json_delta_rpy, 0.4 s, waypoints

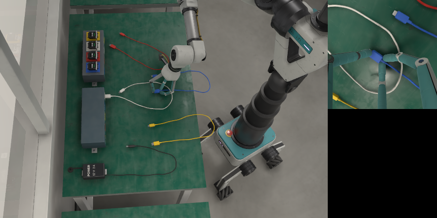R 429 -301 16, 23 -11 -97, -89 38 -25, 19, tips 0 -31 199, 7 4 199, -8 4 199. Base. Camera 941 398 1544, -28 -35 -89, -85 52 6

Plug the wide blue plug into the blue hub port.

{"arm": {"position": {"x": 0.4, "y": 1.2, "z": 1.2}, "rotation": {"roll": -1.1, "pitch": -2.9, "yaw": 0.1}, "grip": 0.02, "thumb": {"thumb_x": 0.0, "thumb_y": 0.8, "thumb_z": -0.5}, "index": {"index_x": -3.2, "index_y": -1.1, "index_z": -1.1}, "middle": {"middle_x": 4.0, "middle_y": -1.9, "middle_z": -1.0}}, "base": {"forward": -0.1, "left": 0.0, "turn_left": 0.0}}
